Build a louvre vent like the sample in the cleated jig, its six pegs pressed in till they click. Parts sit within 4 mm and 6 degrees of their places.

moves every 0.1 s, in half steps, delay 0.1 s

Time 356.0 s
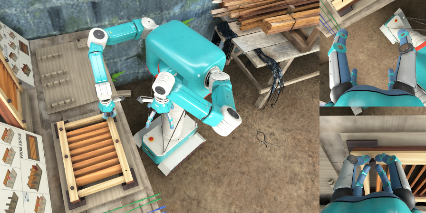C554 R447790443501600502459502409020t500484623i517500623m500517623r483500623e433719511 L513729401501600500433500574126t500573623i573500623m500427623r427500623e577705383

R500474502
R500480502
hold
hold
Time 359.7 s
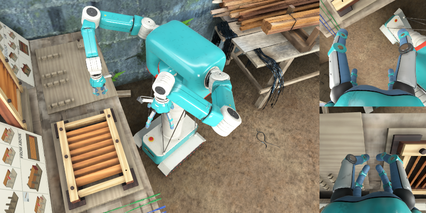C554 R431783480501600501459501409025t500481623i520500623m500519623r480500623e420711546 L513729401501600500433500574126t500573623i573500623m500427623r427500623e577705383

R451500612e503498614
R453500610e511502610
R451500614e521500611
R451500614e529500607
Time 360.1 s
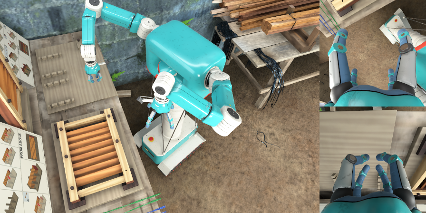C554 R420783504501600501460502408026t500480623i520500623m500519623r480500623e421710570 L513729401501600500433500574126t500573623i573500623m500427623r427500623e577705383

R453500612e534502599
R453502612
R451502612
R451500614500498502500
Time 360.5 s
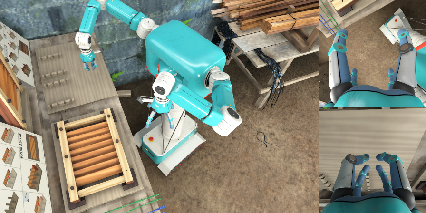C554 R410784528501600502460502408026t500480623i520500623m500519623r480500623e428711592 L514729401501600500433500574126t500573623i573500623m500427623r427500623e577705383

R453500612
R451500612
R451500612
R453500612
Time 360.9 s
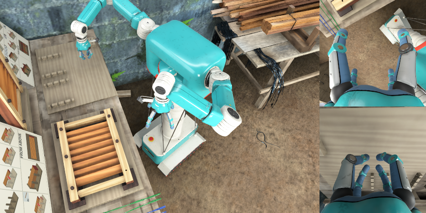C554 R399785552500600501461501408026t500480623i520500623m500519623r480500623e438711607 L514729401501600500433500574126t500573623i573500623m500427623r427500623e577705383

R453500612
R453500610
R451502612
R451502612
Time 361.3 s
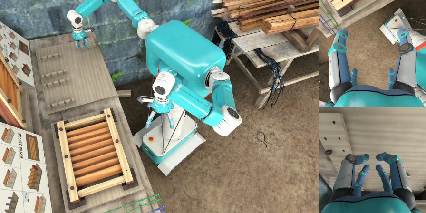C554 R389785576501600501461501408026t500480623i520500623m500519623r480500623e445711614 L514729401500600500433500574126t500573623i573500623m500427623r427500623e577705383

R453500612
R455502610
R460506594
R467510576
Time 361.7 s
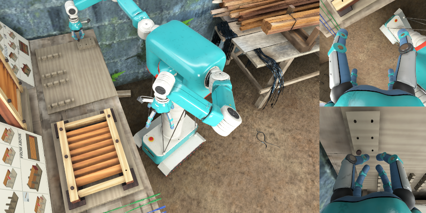C554 R378786600501600501461501408026t500480623i520500623m500519623r480500623e446711615 L514729401500600500433500574126t500573623i573500623m500427623r427500623e577705383

R482518543502498500500
R493522518
R498514504
R500504502500500502500
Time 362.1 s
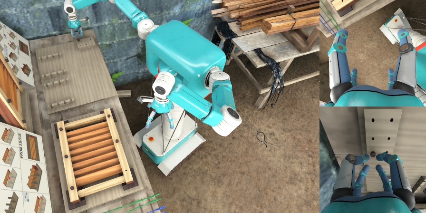C554 R375790608501600502462502408026t500480623i520500623m500519623r480500623e443713612 L514729401500600500433500574126t500573623i573500623m500427623r427500623e577705383

R502498500
hold
hold
hold
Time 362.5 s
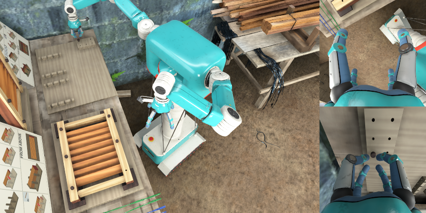C554 R375791608500600502462502408026t500480623i520500623m500519623r480500623e443713613 L514729401500600500433500574126t500573623i573500623m500427623r427500623e577705383

hold
R500510500
R500524498
R500536498498498498500
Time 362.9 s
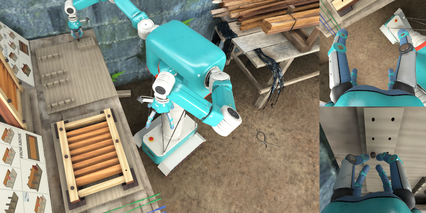C554 R375792608500600502461502408026t500480623i520500623m500519623r480500623e443713612 L514729401500600500433500574126t500573623i573500623m500427623r427500623e577705383

R500538498
R500530500500500500500
R502522502
R502510502
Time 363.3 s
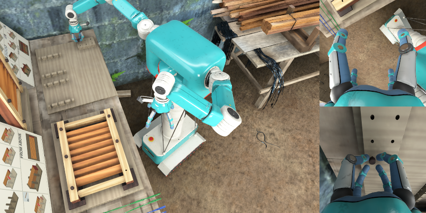C554 R375800607501600501462502407026t500480623i520500623m500519623r480500623e440715610 L514729401501600500433500574126t500573623i573500623m500427623r427500623e577705383

hold
hold
Rt500505500i495500500m500495500r505500500
Rm500494500r506500500
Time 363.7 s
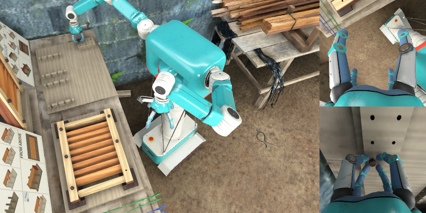C554 R375801608501600501462502407025t500481623i520500623m500519623r480500623e439715610 L514729401500600500433500574126t500573623i573500623m500427623r427500623e577705383

Rt500506500i494500500
Rt500506500i494500500m500494500r506500500
Rt500505500i494500500m500494500r506500500
Rt500501499i494500499m500499499r506500499
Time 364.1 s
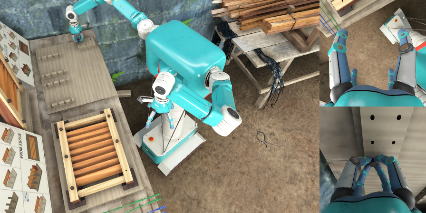C554 R375801607501600501462502407013t500487624i514500624m500514624r486500624e439715610 L514729401500600500433500574126t500573623i573500623m500427623r427500623e577705383

Rt500504498i495500497m500494497r505500497
Rt500507496i490500494m500489494r510500494
Rt500511495i486500492m500485492r514500492
Ri486500492m500485492r514500492
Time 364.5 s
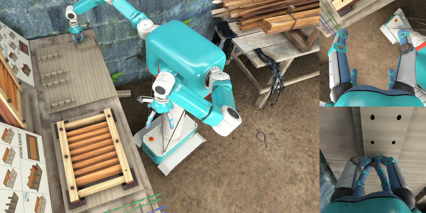C554 R375801607501600501462502407011t500488623i512500623m500513624r488500623e439715610 L514729401501600500433500574126t500573623i573500623m500427623r427500623e577705383

Rt500510495
hold
hold
R500476500
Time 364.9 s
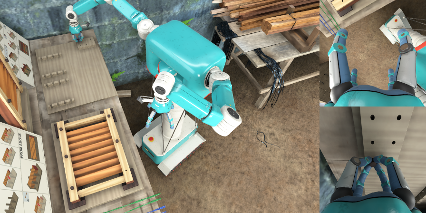C554 R375801608501600501462502407010t500489623i512500623m500512623r488500623e439715610 L514729401500600500433500574126t500573623i573500623m500427623r427500623e577705383

R500448500
R502416498
R506402490500502500500
R514412459500506500500
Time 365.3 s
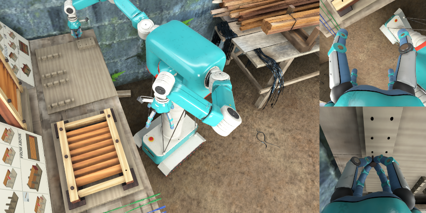C554 R375788607501600501462501408010t500489623i512500623m500512623r488500623e442713612 L514729401501600500433500574126t500573623i573500623m500427623r427500623e577705383

R525438425500508500500
R530468401500510500500
R533488390500512500500
R533498386500514498500
